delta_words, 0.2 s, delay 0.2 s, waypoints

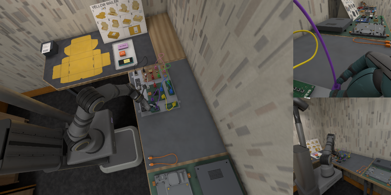R -39 844 293, 70 70 12, 18 -1 -98, 3, tips 12 28 104, 14 51 105, 6 37 55. Base. Camera 903, -11 91 39, 99 12 0

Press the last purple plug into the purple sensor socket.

R down 5 away 1 tipaway 0 close 3t501505499i501495499m500500500 B500500500
